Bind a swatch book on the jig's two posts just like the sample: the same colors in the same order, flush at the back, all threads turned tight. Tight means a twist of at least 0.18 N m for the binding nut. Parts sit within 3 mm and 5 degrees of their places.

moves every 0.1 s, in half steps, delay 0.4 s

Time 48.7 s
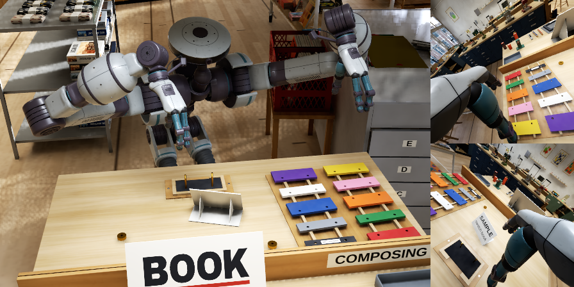C530 R469699602499600501541501409119t521486652i530630654m506630655e356698633 L607680623500600500459500591119t521514652i530370654m506370654e636690733

hold
R500496500 L500496500
R500488502e507502493 L500488502e500506488
R498478502e510500488 L498478502e497504482
R500470502e510492490 L498468502e496496480
R498462500e511482492 L498462502e493486483
R498452500e515478491 L498450500e490480479
R500454502e515480491 L500454500e492478479
R502456500498500500500e511472494 L500454500e491474485
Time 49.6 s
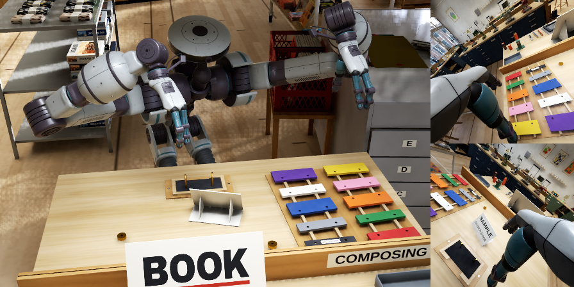C530 R469697602500600500541501409119t521486652i530630654m506630655e357698632 L607677623500600500459500591119t521514652i530370654m506370654e636690731

R502456500e506466499 L500456500500500498500e492470491
R498460500e506468499 L500460500e493472493
R498460500e508470499 L500460500e494470491
R500458500e506466499 L500456500e493466493
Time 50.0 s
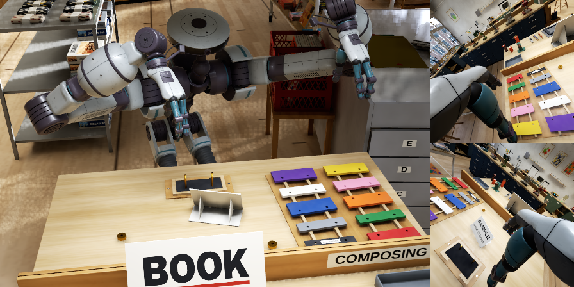C530 R468688602500600501541501409119t521486652i530630654m506630655e360694630 L607668624500600500459500591119t521514652i530370654m506370654e634687727

R502454500e506462499 L500456498e493466493
R500454500e506462499 L500454500e493464493
R500452500e506462499 L500452500e493464493
R500452500e506460501 L500452500e493462495
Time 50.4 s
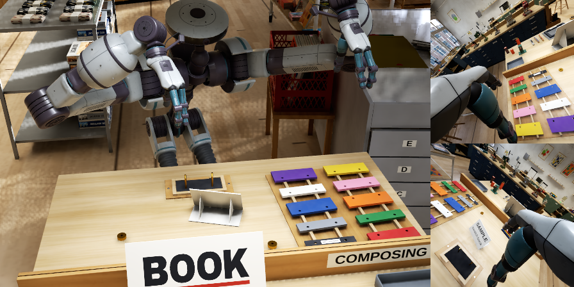C530 R468679602500600500541500409119t521486652i530630654m506630655e361687630 L607659624500600500459501591119t521514652i530370654m506370654e632681725

R500458500e504464501 L500458500e495466495
R500458500e504464501 L500458500e495466493
R500454500e504462501 L500454500e495462493
R500448500e506458501 L500448500e493460493
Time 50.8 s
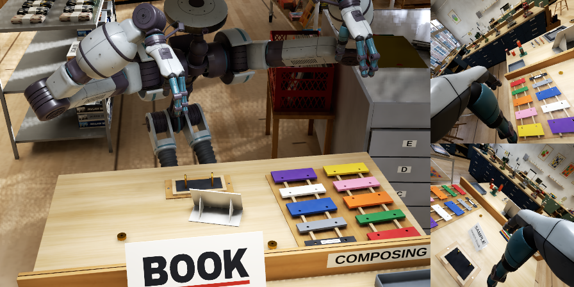C530 R469670602500600500541500409119t521486652i530630654m506630655e362679630 L607650624500600500459500591119t521514652i530370654m506370654e631673723

R500450500e504458501 L500448500498500500500e493460495
R500448500e504456501 L498448500e491460494
R500458500e504462501 L500458500e493464495
R500458500e503462504 L500458500e493464495
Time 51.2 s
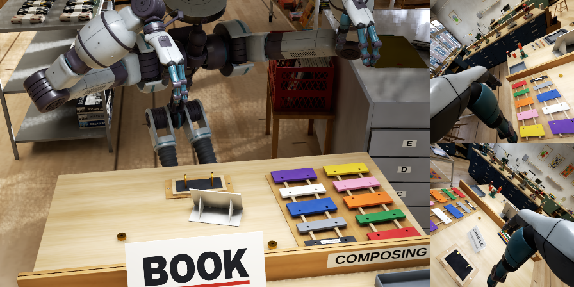C530 R469660602500600500541500409119t521486652i530630654m506630655e364672630 L607640624500600500459500591119t521514652i530370654m506370654e629666722

R500458500e501462504 L500458500e493464497
R500454500e503458504 L500454500e491460496
R500456500e501460506 L500456500e489460498
R500456500e501458506 L500456500e489460496
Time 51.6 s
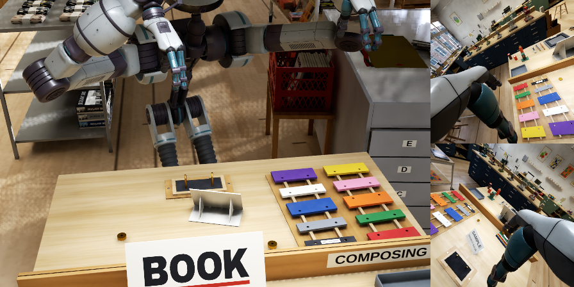C530 R469650602500600500541500409119t521486652i530630654m506630655e365663630 L607630624500600499459501591119t521514652i530370654m506370654e627658721

R500458500e499458508 L500460500e489464496
R502466500e498460511 L500468498e489468498
R502476498e496468509 L502478498502500500500e489476498
R501488496502500500500e499484504 L501490496e491490494
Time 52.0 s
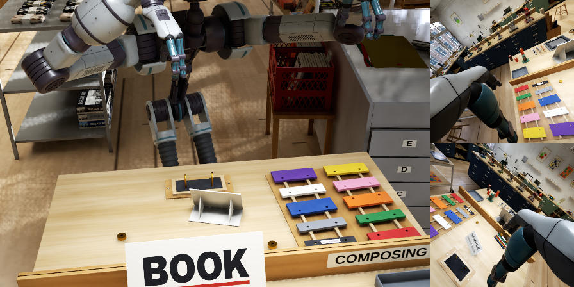C530 R468642602500600500541500409119t521486652i530630654m506630655e365655631 L607621624500600499459501591119t521514652i530370654m506370654e626650720

R501500496e504500499 L503504495e494506491
R501502496 Le497508493
L500498498500500500500
hold
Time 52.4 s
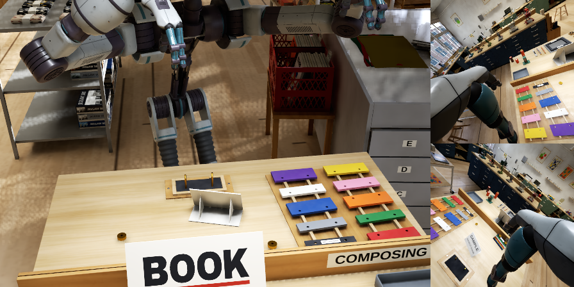C530 R469634602500600500541500409119t521486652i530630654m506630655e365647632 L607614623500600499459501591119t521514652i530370654m506370654e624643720

hold
hold
B500501499
B499505495
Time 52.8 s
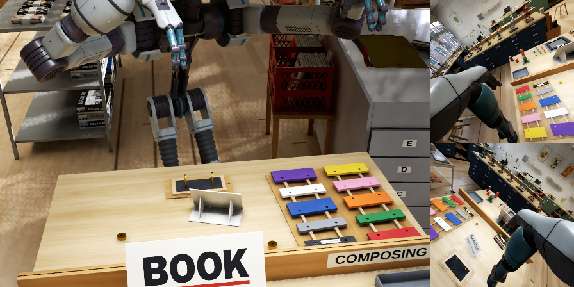C530 R469635601499600501541501409119t521486652i530630654m506630655e365647632 L607616622500600500459500591119t521514652i530370654m506370654e623645718

B498512489
B497519483
B497525478
B496530473
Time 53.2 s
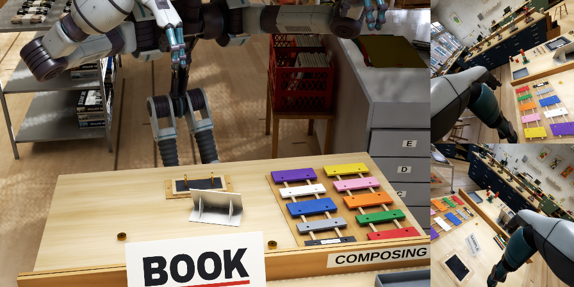C530 R469635602500600501541501409119t521486652i530630654m506630655e365647632 L607615623500600500459500591119t521514652i530370654m506370654e623645718

B496534470
B496536467
B496537466
B496537466
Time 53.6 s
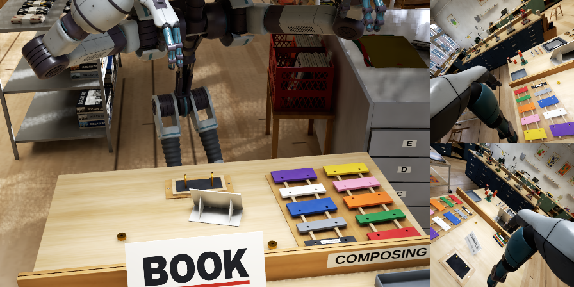C530 R467635605500600501537501407119t521486652i530630654m506630655e365647640 L606615620500600500463500593119t521514652i530370654m506370654e626644715

B496536468
B496533470
B496529473
B497523478
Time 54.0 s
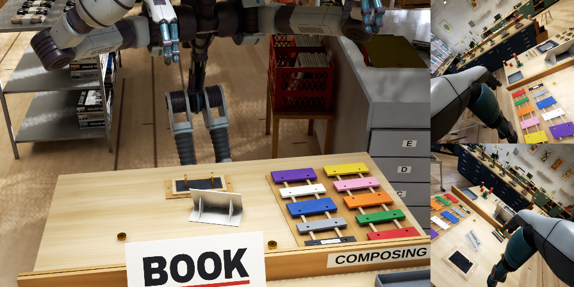C530 R465634613500600501528501404119t521486652i530630654m506630655e366647657 L604615616500600500472500596119t521514652i530370654m506370654e633644708

B497517484
B498511490
hold
hold
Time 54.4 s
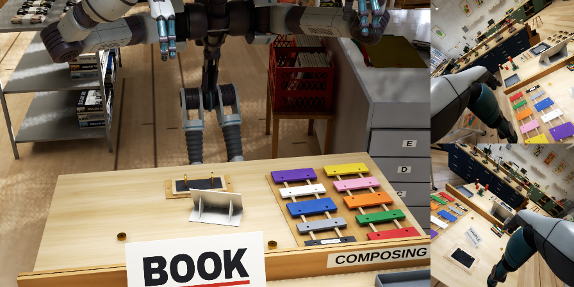C530 R464634621500600501520501402119t521486652i530630654m506630655e369647673 L603615612500600500480500598119t521514652i530370654m506370654e639644701

hold
hold
hold
hold
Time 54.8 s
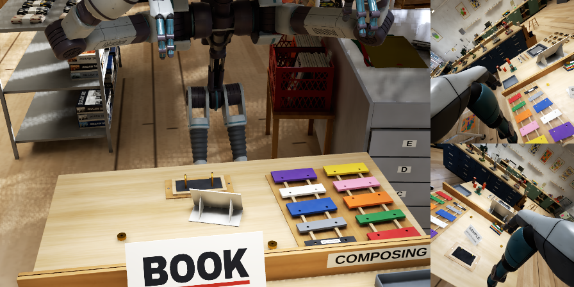C530 R463634624500600501517501401119t521486652i530630654m506630655e370647679 L602615610500600500483500599119t521514652i530370654m506370654e641644698

L502502500
L497512496t500497501i500503501m500504500e508498509
L492528491t500493501i500507501m500507500e518494519
L487552484t500490501i500510501m500510500e528496529
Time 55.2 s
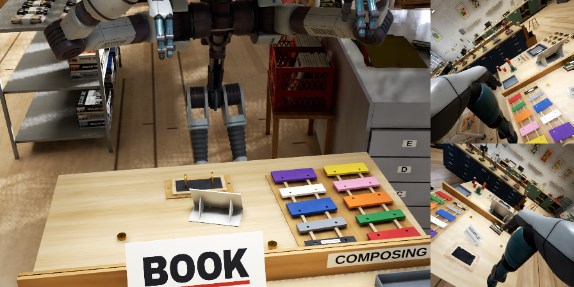C530 R462635624500600501517501401119t521486652i530630654m506630655e370647679 L601615610500600500483500599119t521514652i530370654m506370654e641644698

R500502500 L486578478t500489500i500510500m500511500e524518522
L481596473t500490500i500510500m500511500e516542511
L478606468t500490500i500510500m500511500e509556502
L475610466t500489500i500511500m500511500e506558501
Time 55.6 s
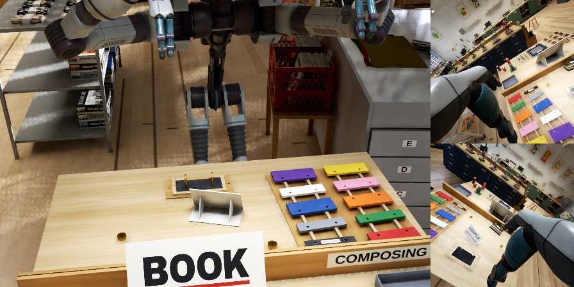C530 R463634624500600501517501401119t521486652i530630654m506630655e370647679 L601617609500600500483500599117t522511653i530374655m506373654e642644700

L475610466500498500500t500494500i500509500m500505500
L476610468t500495500i500503500m500505500
L476608468t499500500i500499500m500501500
L476608468498498502500t500494500i500502500m500503500
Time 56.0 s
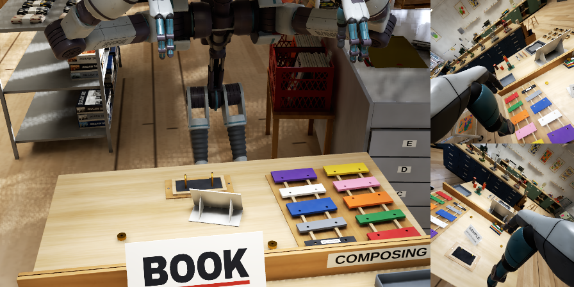C530 R463634624500600501517501401119t521486652i530630654m506630655e370647679 L597635604500600500483500599090t522497653i530388655m506387654e646650703

L476610468t500499500i500501500m500501500e496552499
L478610468t500498500e494548499
L478610468t500492500i500505500m500504500e489552496
L476610468500498500500t500499500i500501500m500501500e480564491
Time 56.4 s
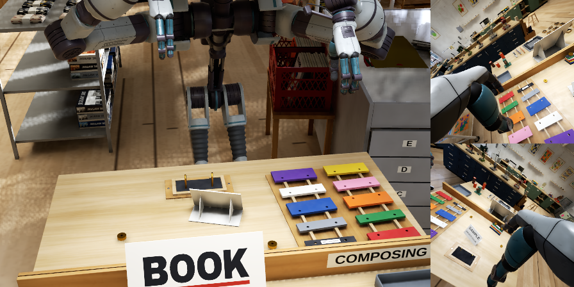C530 R463634624500600501517501401119t521486652i530630654m506630655e370647679 L592657597501600500482500598076t522490653i530395655m506394654e645662702

L476612468t500497500i500502500m500501500
L475608466t500504500i500498500
L478610468
L478610468498498500500
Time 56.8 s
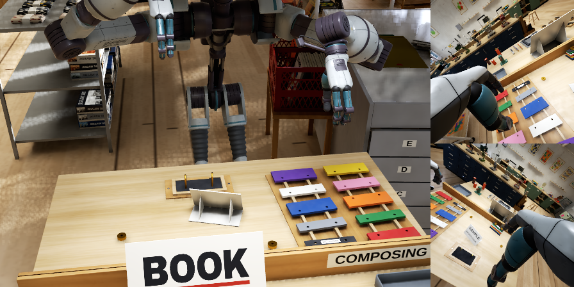C530 R463634624500600501517501401119t521486652i530630654m506630655e370647679 L588679590500600500481500598070t521487653i530397655m506396655e644673701

L476608468t500501500e479546494
L476610468e476542492
L476608468e474542491
L476602470
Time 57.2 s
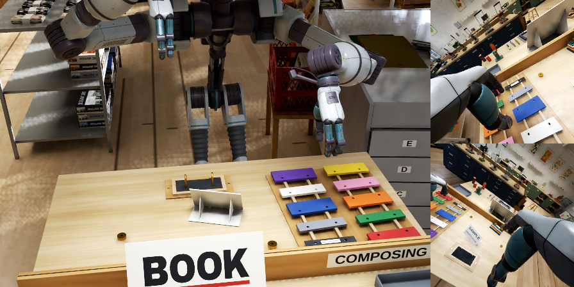C530 R463635624500600501517501401119t521486652i530630654m506630655e370647679 L583702584500600501480499598069t521486653i530397655m506397655e639685699

L481590473500498500500
L486564480
L492540489
L495518495
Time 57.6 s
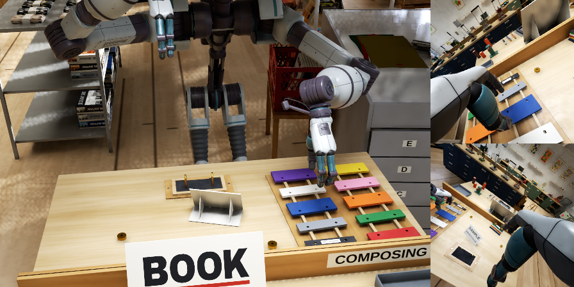C530 R463634624500600501517501401119t521486652i530630654m506630655e370647679 L578724577500600500480500598070t521487653i530397655m506397655e634694698

hold
L500500500498500500500
hold
hold
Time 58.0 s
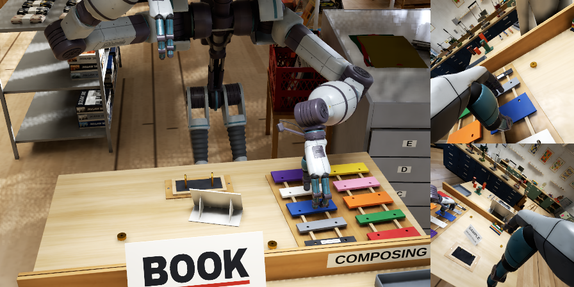C530 R463634624500600501517501401119t521486652i530630654m506630655e370647679 L575739573500600501479499598070t521487653i530397655m506397655e629700696

hold
hold
L501506504
L502516510
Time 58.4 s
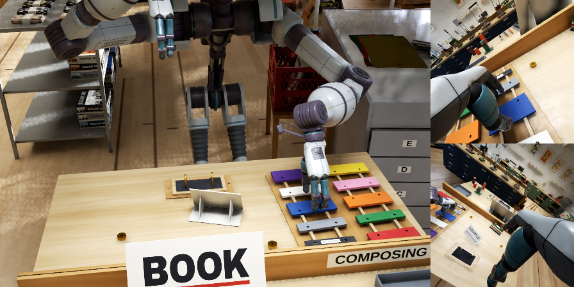C530 R463634624500600501517501401119t521486652i530630654m506630655e370647679 L574739573500600500479500598070t521487653i530397655m506397655e629701696

L503526514
L503532514
L501532508e503508507
L501532504
L500524500
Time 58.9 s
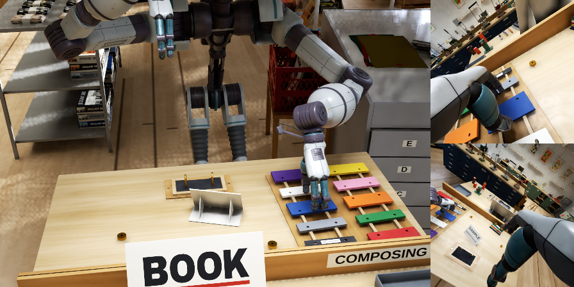C530 R463634624500600501517501401119t521486652i530630654m506630655e370647679 L575742574500600500479500598070t521487653i530397655m506397655e629702697

L498522502
L498510500
hold
hold
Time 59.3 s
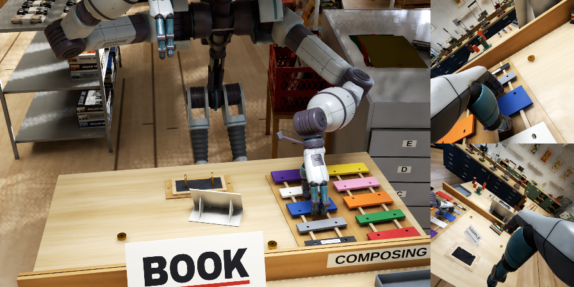C530 R463634624500600501517501401119t521486652i530630654m506630655e370647679 L575748575500600500479500598070t521487653i530397655m506397655e630704699

L500500500t500498500i500501500m500502500
Lt500495500i500504500m500505500
Lt500495500
Lt500495500i500504500m500505500
Lt500496500i500505500m500505500
Lt500496500i500505500m500505500
